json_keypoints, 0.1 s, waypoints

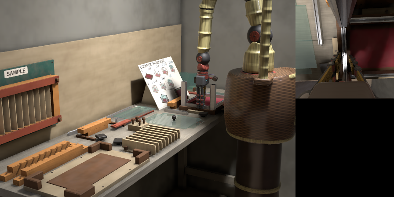R 364 -90 900, 0 0 -100, -10 -99 0, 28. Base. Camera -363 2242 1556, 41 -88 -25, -91 -42 -1
{"arm": {"points": [364.0, -90.0, 1019.5, 366.8, -66.6, 899.4, 361.9, -114.3, 899.6]}, "base": [0.0, 0.0, 0.000]}

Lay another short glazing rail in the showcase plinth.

{"arm": {"points": [363.8, -89.7, 1025.0, 366.7, -66.2, 905.0, 361.6, -113.8, 905.1]}, "base": [0.0, -0.4, 0.000]}
